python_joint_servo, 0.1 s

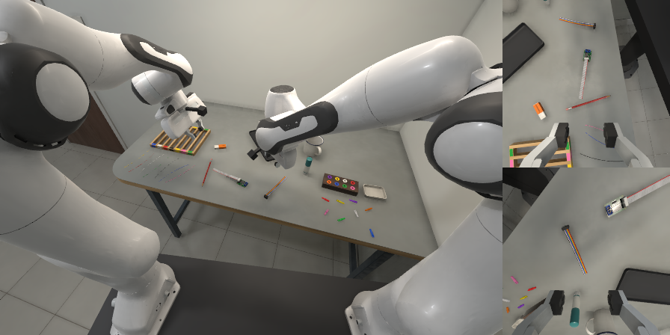R joints 40 9 0 124 1 46 -90, 490 -3 162, 0 2 -100, 78 62 2, 50. L joints 3 -4 -6 130 31 67 55, 535 298 231, -13 -49 -86, -96 29 -2, 40. Camera -84 10 715, 68 8 -73, 12 -99 0
right.servo_j([0.697, 0.160, -0.006, 2.168, 0.018, 0.797, -1.562])
right.gripper.move(0.050)
left.servo_j([0.059, -0.070, -0.101, 2.272, 0.549, 1.166, 0.954])
left.gripper.move(0.040)

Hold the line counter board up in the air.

right.servo_j([0.749, 0.243, -0.008, 2.106, 0.020, 0.767, -1.208])
left.servo_j([0.039, -0.030, -0.132, 2.245, 0.637, 1.251, 0.886])
